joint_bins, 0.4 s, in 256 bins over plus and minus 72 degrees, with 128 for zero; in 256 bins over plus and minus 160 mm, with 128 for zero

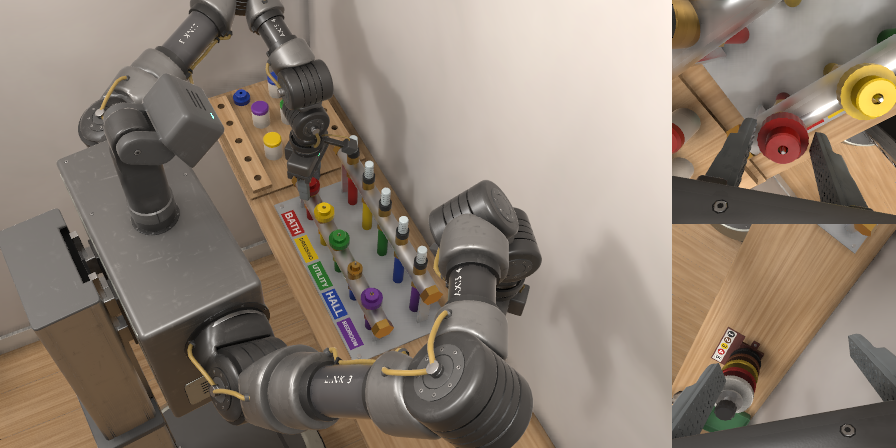R joints 154 43 -131 122 -75 41 -152, 405 -335 387, 0 0 -100, 76 65 0, 110. L joints 105 32 -117 130 -68 -2 -46, 407 219 119, 0 0 -100, -77 -63 0, 49. Torso joints 737. Base. Camera -54 -722 1422, 28 51 -81, 87 -50 -1

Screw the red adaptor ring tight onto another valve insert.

128 128 128 128 128 128 128 255 127 128 129 128 127 128 213 113 128 128 128 128
